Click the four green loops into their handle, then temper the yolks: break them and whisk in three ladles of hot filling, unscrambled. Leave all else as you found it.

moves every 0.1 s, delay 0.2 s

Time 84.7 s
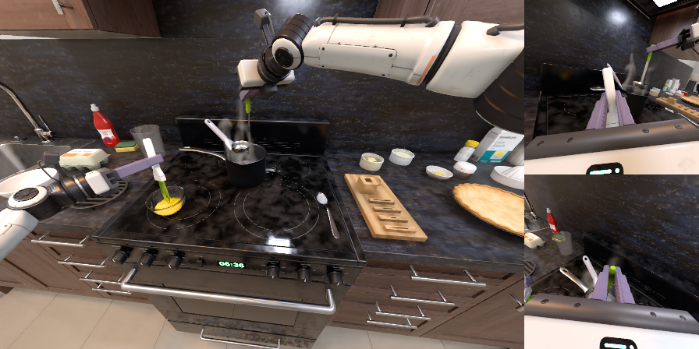C534 R487528397460548578589500545014e572504298 L420568371564500577572466440019e381578245 E494535

L499507500
L500506500
hold
hold
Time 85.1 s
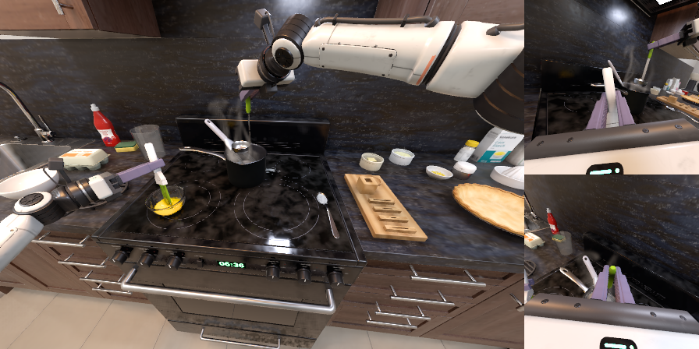C534 R487528397460548578589500545014e572504298 L420571371564500577572465440019e382580244 E494535

hold
L501503500
L501495500
L501486500
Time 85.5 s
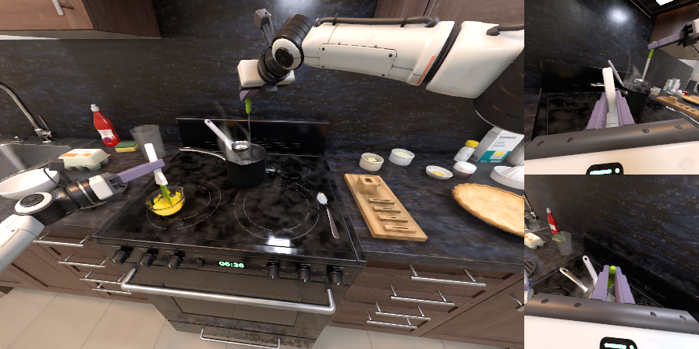C534 R487528398460547579589500545014e572504298 L419571371564500577572465440019e382580245 E494535

L501481501499500498500
L502486502496500496500
L504495504493500492500e497493503
L506504505492500490500e500497504
